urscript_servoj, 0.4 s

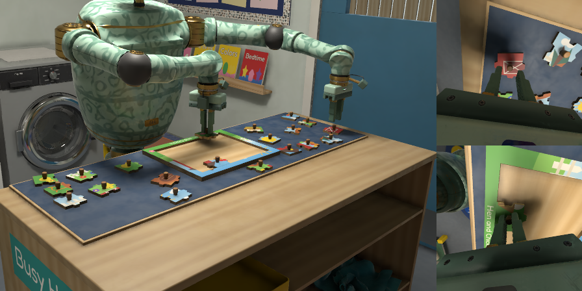R joints 95 4 -95 103 -129 104 -45, 381 53 59, 1 0 -100, 93 38 1, 12. L joints 98 55 -97 59 -116 98 -26, 576 492 63, 0 0 -100, 0 -100 0, 29. Torso joints 265. Base. Camera 1515 -1016 560, -67 66 -34, 70 72 3
servoj([1.6632, 0.0697, -1.6639, 1.7999, -2.2597, 1.8094, -0.7848]) # right
rq_move(228) # right
servoj([1.7131, 0.9605, -1.6926, 1.0253, -2.0280, 1.7062, -0.4570]) # left
rq_move(189) # left
set_torso([0.265])
set_base([0.000, 0.000, 0.0000])

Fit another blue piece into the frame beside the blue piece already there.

servoj([1.6408, 0.0699, -1.6628, 1.8001, -2.2891, 1.8199, -0.7887]) # right
rq_move(254) # right
servoj([1.7016, 0.9578, -1.6894, 1.0213, -2.0266, 1.6901, -0.4517]) # left
set_torso([0.264])
